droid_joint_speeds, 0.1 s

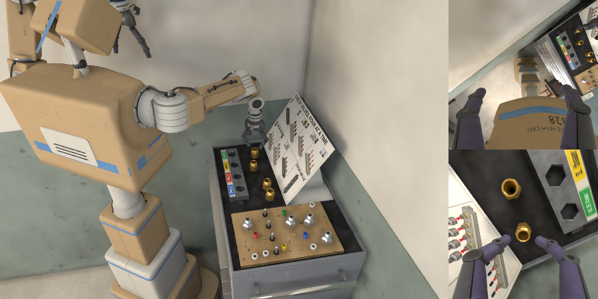R joints 84 21 -127 46 -56 21 34, 490 -351 69, 0 0 -100, 0 100 0, 42, tips 0 -30 146, 0 29 147. L joints 167 -5 -127 87 -42 79 -79, 296 60 535, 0 0 -100, 0 -100 0, 126, tips 0 75 146, 0 -74 147. Torso joints 754. Base. Camera -552 -729 941, 69 36 -63, 42 -91 -6

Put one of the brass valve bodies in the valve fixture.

[-0.18, -0.12, -0.07, -0.28, 0.11, 0.09, -0.04, 0.67, 0.000, 0.000, 0.000, 0.000, 0.000, 0.000, 0.00, 0.00, 0.00, 0.00, 0.00, 0.00, 0.00, 0.00, 0.000, 0.000, 0.000, 0.000, 0.000, 0.000, 0.000, 0.000, 0.000, 0.00]
